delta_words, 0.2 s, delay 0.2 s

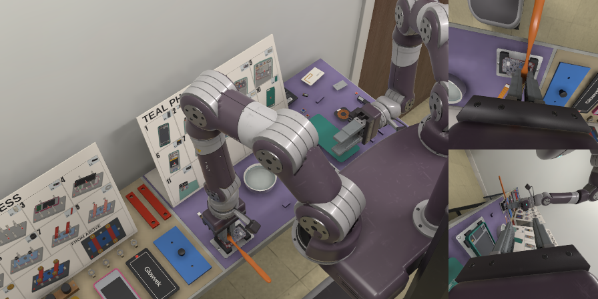R 238 1266 929, -77 1 -64, -1 -100 0, 40. L -53 1363 736, -1 100 0, -77 0 -63, 12. Base. Camera 1401, -3 81 59, 100 4 0

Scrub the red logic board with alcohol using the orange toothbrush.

R right 0 L right 9 down 3 near 3 tipaway 0 close 12 B500500500
